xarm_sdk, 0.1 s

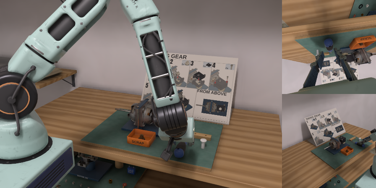R 371 -346 72, 76 1 -65, -6 100 -5, 42. Base. Camera -453 -464 533, 90 29 -34, 30 -95 0
arm.set_servo_cartesian([371.0, -345.5, 71.9, -175.5, 49.0, -173.4])
arm.set_gripper_position(258)
base.move(0.0, 0.0, 0.0)

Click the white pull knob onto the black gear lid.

arm.set_servo_cartesian([384.6, -356.0, 84.9, -168.1, 40.2, -158.1])
base.move(-0.1, 0.0, 0.0)
